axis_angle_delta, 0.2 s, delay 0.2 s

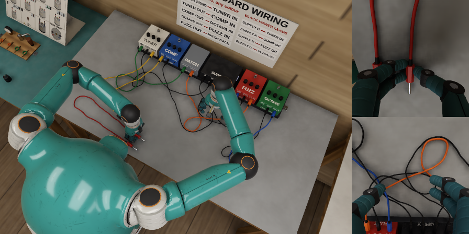R 533 -237 933, 0 0 -100, -8 100 0, 72, tips 0 -50 146, 12 39 147, -12 39 147. L 306 20 836, 1 0 -100, 99 -11 1, 8, tips 0 13 145, 12 -12 146, -12 -13 146. Base. Camera -32 -320 2087, 37 17 -91, 49 -87 4

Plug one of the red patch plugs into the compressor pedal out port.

right position: 0.0 0.0 0.0; gripper: 4.0; thumb: 0.0 1.6 0.0; index: 0.0 -1.9 0.0; middle: 0.0 -1.9 0.0
left position: 0.1 0.1 3.8; rotation: 0.13 0.19 0.97 1.0; gripper: 0.0; thumb: 0.0 -1.3 -0.5; index: 0.0 1.1 -0.4; middle: 0.0 1.0 -0.3
base: 0.0 0.0 0.0
